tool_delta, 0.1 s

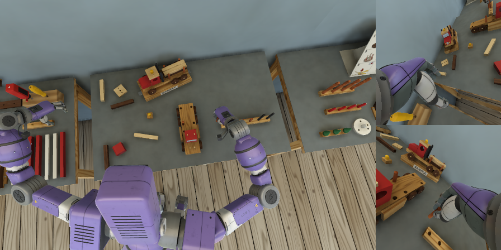R 151 1043 298, -2 100 5, -37 -6 93, 1, tips 15 40 123, 24 56 125, 5 56 125, -10 42 57. L -612 944 283, 0 100 0, -60 0 -80, 67, tips 15 -6 125, 24 -88 126, 6 -88 125, -10 -40 66. Base. Camera 1181, 0 97 25, 100 0 0

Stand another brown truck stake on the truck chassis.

R550520489500502485499t500511496i498493497m500494498r500501499 L500500500500500500501t500500500i500500500m500501500r500500500
